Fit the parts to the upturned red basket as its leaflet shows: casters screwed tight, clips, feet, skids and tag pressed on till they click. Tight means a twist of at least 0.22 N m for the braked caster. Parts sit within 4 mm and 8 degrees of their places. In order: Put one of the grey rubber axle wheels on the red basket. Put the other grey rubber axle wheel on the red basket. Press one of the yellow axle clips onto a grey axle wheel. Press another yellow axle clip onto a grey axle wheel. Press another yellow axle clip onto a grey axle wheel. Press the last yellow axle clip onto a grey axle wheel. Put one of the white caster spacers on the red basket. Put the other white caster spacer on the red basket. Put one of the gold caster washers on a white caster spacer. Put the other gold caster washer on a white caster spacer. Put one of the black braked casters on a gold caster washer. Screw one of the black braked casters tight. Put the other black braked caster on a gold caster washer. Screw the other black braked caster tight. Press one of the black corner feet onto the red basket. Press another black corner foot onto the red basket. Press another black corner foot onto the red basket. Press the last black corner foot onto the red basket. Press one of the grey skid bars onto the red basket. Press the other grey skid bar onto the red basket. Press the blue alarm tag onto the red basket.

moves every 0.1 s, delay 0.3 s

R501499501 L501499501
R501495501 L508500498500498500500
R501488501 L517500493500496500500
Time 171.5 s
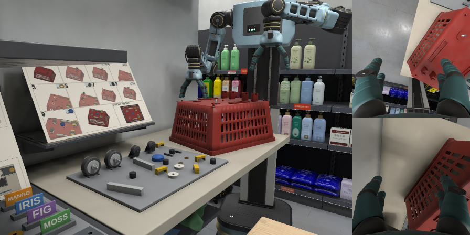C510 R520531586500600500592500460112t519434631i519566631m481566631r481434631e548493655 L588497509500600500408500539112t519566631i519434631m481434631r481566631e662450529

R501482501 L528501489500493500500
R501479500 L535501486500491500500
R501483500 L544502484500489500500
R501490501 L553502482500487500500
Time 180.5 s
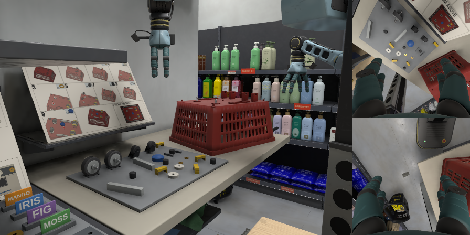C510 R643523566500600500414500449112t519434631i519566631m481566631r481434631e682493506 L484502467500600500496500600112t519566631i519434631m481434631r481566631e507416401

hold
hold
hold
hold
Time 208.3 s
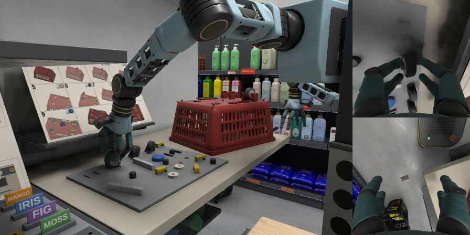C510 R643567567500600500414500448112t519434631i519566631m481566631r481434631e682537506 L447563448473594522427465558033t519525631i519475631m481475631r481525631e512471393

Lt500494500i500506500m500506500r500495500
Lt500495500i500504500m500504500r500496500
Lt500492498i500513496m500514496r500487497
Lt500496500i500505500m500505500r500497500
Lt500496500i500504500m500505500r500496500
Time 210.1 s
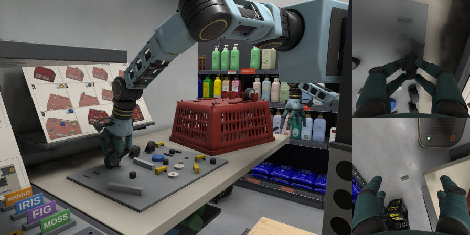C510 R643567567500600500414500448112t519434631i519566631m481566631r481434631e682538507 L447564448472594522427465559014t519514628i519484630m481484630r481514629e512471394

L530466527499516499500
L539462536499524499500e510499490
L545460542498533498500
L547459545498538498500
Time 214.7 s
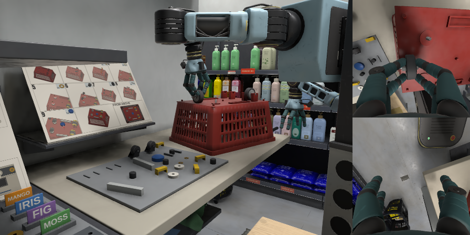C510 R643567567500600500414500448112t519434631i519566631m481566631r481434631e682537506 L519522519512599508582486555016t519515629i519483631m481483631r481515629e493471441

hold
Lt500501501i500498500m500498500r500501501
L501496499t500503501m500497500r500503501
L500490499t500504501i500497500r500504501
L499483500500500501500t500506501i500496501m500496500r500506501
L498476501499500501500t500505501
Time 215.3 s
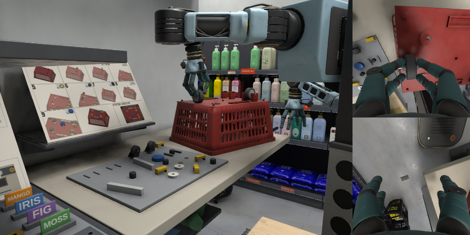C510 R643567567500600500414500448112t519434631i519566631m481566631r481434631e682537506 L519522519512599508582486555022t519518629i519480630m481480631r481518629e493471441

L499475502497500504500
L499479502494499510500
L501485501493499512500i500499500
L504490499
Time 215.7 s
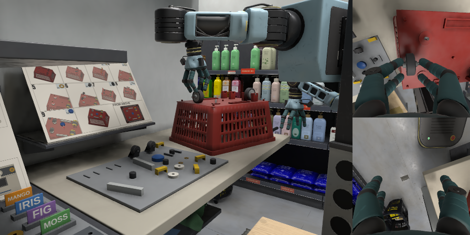C510 R643567567500600500414500448112t519434631i519566631m481566631r481434631e682537506 L519517519511599507582487555031t519523630i519477631m481476631r481523630e493469441

L506494497
L504497496499500501500
hold
hold
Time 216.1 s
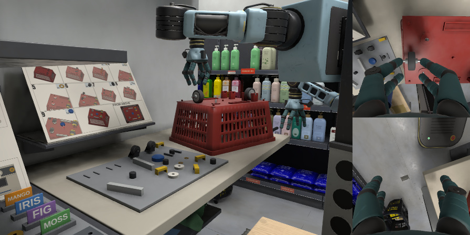C510 R643567567500600500414500448112t519434631i519566631m481566631r481434631e682537506 L519511520500600501583499556033t519525631i519475631m481475631r481524631e494466447

hold
hold
L501504499
L501510499e500499499
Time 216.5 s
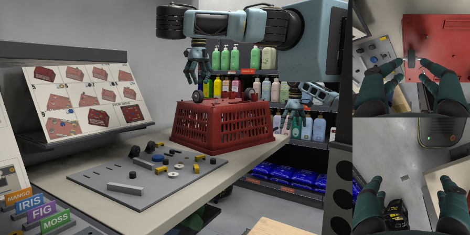C510 R643567567500600500414500448112t519434631i519566631m481566631r481434631e682537506 L519510519500600500583500556034t519525631i519475631m481475631r481524631e494466448

L501515499
L501517499500499500500
L501518499
L501517499
L501515499
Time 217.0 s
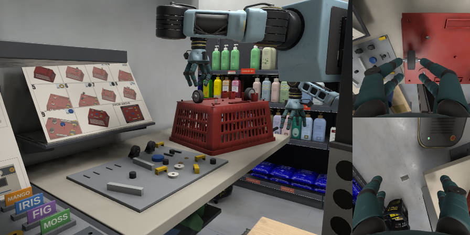C510 R643567567500600500414500448112t519434631i519566631m481566631r481434631e682537506 L519513519500600500583500556034t519525631i519475631m481475631r481524631e494466447

L501513499
hold
hold
L501500499
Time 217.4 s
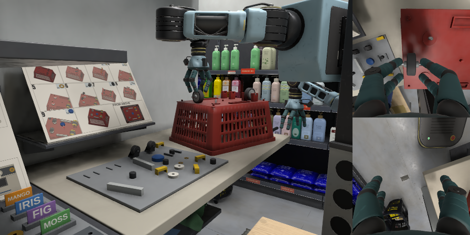C510 R643567567500600500414500448112t519434631i519566631m481566631r481434631e682537506 L519519519500600500582500557034t519525631i519475631m481475631r481524631e494468447

Lt500495500i500506500m500505500r500495500
Lt500489500i500512500m500511500r500489500
Lt500491500i500509500m500509500r500492500
Lt500493498i500512496m500512497r500489497
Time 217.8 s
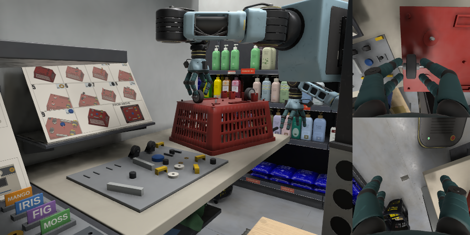C510 R643567567500600500414500448112t519434631i519566631m481566631r481434631e682537506 L520521519500600500582500557034t519525631i519475631m481475631r481524631e493469447

Lt500484493i500526487m500526488r500475488
Lt500474485i500539474m500538475r500462475
Lt500473485i500539473m500539474r500461474
hold
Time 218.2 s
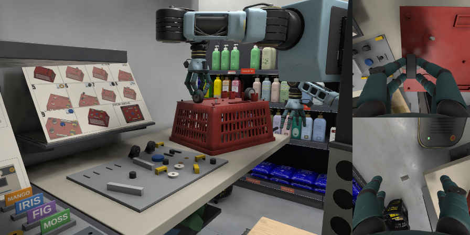C510 R643567567500600500414500448112t519434631i519566631m481566631r481434631e682537506 L520521519500600500582500557016t519516631i519484631m481484631r481516630e493469447

hold
L501493499m500538473
L502487501
L509482509500495500500
L517480519500489500500
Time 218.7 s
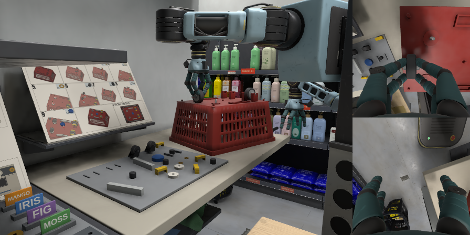C510 R643567567500600500414500448112t519434631i519566631m481566631r481434631e682537506 L520521519500600500582500557013t519515629i519485630m481485630r481515630e493469447

L526479530500478500500
L532479538500468500500
L534481540500461500500
L534483538500458501500
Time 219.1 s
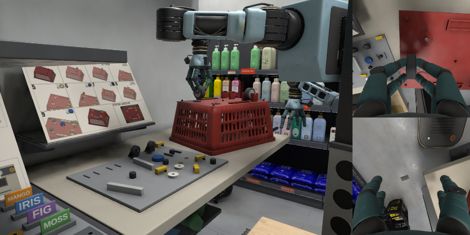C510 R643567567500600500414500448112t519434631i519566631m481566631r481434631e682537506 L522516522500600500579500561013t519515629i519485630m481485630r481515630e494467451

L532486536500457501500e521486543
L532489534500457500500
L531494534501457500500
L532498536501458500500
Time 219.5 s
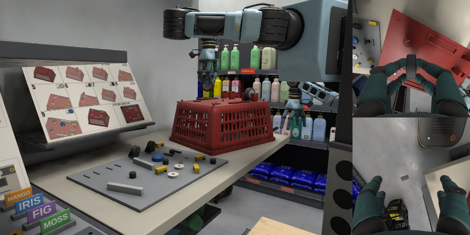C510 R643567567500600500414500448112t519434631i519566631m481566631r481434631e682537506 L533510535500600499546501589013t519515629i519485630m481485630r481515630e499464468

L533501538501457500500
L534502540501458500500
L535504540501462500500
L533505538501468500500
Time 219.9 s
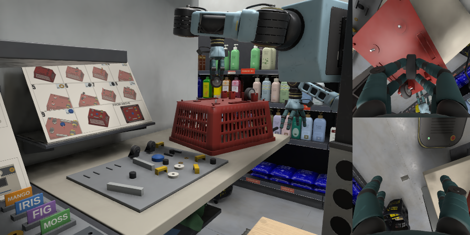C510 R643567567500600500414500449112t519434631i519566631m481566631r481434631e682537506 L544507548500600498496502600013t519514629i519485630m481485630r481515630e508460482

L526507530501479500500
L517507520
L508505509
hold
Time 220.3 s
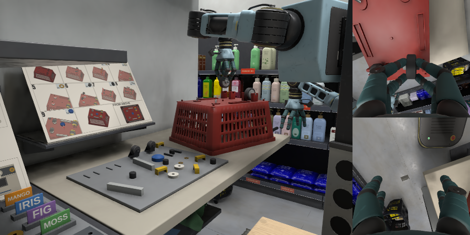C510 R643567567500600500414500448112t519434631i519566631m481566631r481434631e682537506 L556508562501600498451502587013t519514629i519485630m481485630r481515630e521460495

L500500499
hold
hold
L500504499
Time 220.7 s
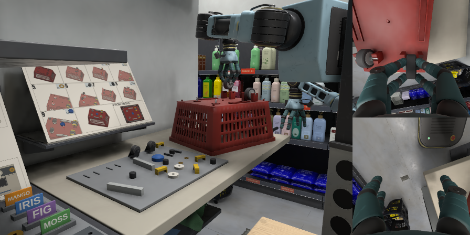C510 R643567567500600500414500448112t519434631i519566631m481566631r481434631e682537506 L561510568501600499443502582013t519514629i519485630m481485630r481515630e527461499

L500509498
L500514498t500475487r500462474
L500516498
L500514498
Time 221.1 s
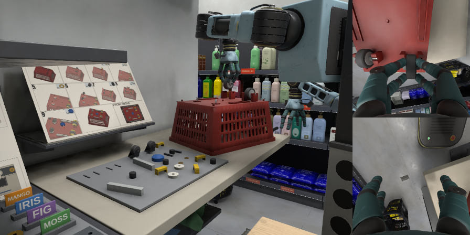C510 R643567567500600500414500448112t519434631i519566631m481566631r481434631e682537506 L561511568501600499444501583013t519514629i519485630m481485630r481515630e527461499

L500512498
L500509498
L500508499
L499508499
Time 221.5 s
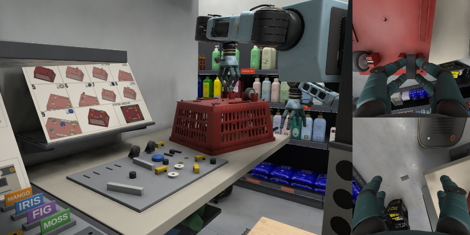C510 R643567567500600500414500448112t519434631i519566631m481566631r481434631e682537506 L561516568501600499444501583013t519515629i519485630m481485630r481515630e526463499

L499507499
hold
L500503499
hold
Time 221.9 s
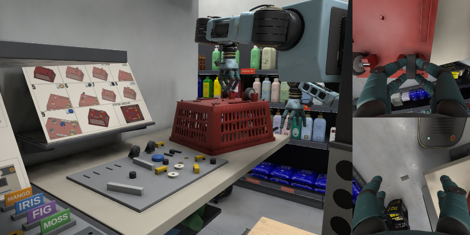C510 R643567567500600500414500448112t519434631i519566631m481566631r481434631e682537506 L561519568501600499444501583013t519515629i519485630m481485630r481515630e526465499

hold
Lt500481491i500531482m500531481r500469482
Lt500493498i500511496m500511496r500489496
Lt500501500i500499500m500499500r500501500
Lt500503500i500497500m500497500r500503500
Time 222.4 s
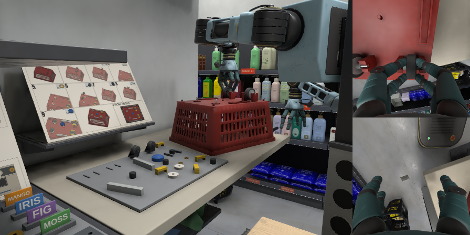C510 R643567567500600500414500448112t519434631i519566631m481566631r481434631e682537506 L561521567501600499444501583014t519515630i519485630m481485630r481515630e526465499

Lt500504500i500496500m500496500r500504500
hold
Li500497500
Lt500502500
L500499499t500502500i500497500
L500495499t500503500i500496501
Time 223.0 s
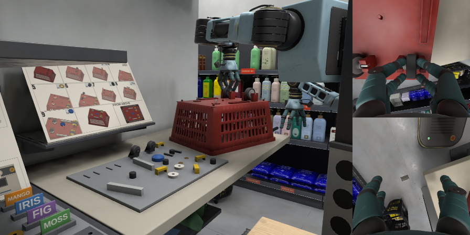C510 R643567567500600500414500448112t519434631i519566631m481566631r481434631e682537506 L561521567501600499444501583020t519518630i519482630m481481631r481519630e526465499

L500489499t500504501i500497501r500501500
L498482497t500502502m500499501r500501501
L494478494
L483480485500499500500t500499501
L470486476500498501500m500499500
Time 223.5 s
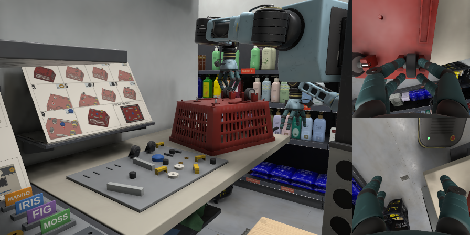C510 R643567567500600500414500449112t519434631i519566631m481566631r481434631e682537506 L561519568501600499444501583026t519521630i519479630m481480631r481520630e526465499

L456491467500497501500
L447494461500497502500
L443495457500496502500
L442496455500495502500
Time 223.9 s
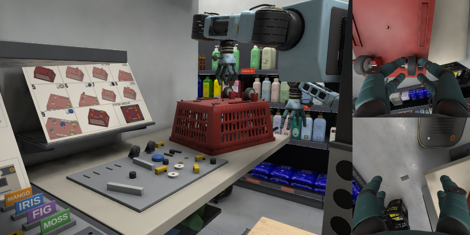C510 R643567567500600500414500448112t519434631i519566631m481566631r481434631e682537506 L556513564500600500443501582026t519521631i519479631m481479631r481521631e521462495

L445497457500494502500
L447500459500494502500
L447506460499494503500
L444513458499494503500
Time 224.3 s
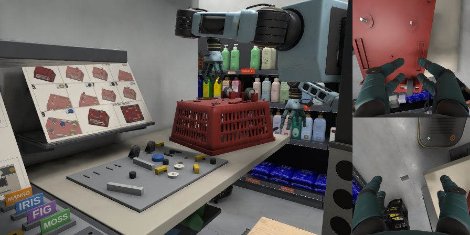C510 R643567567500600500414500448112t519434631i519566631m481566631r481434631e682537506 L537511550498600501439498579026t519521631i519479631m481479631r481521631e506461480

L443520457499494503500e484507450
L444525457500494503500
L449532459500494504500
L454541461500493504500
